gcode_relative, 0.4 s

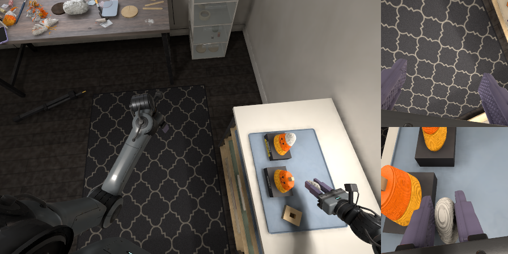R 467 -397 136, 50 45 -74, 67 -74 0, 29. L 432 302 119, 7 -4 -100, -16 -99 3, 94. Base. Camera 210 24 900, 33 16 -93, 43 -90 0

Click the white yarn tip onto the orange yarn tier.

T1 G91 G1 X-41.3 Y42.0 Z52.5 A-0.2 B0.0 C-9.8 S0.4
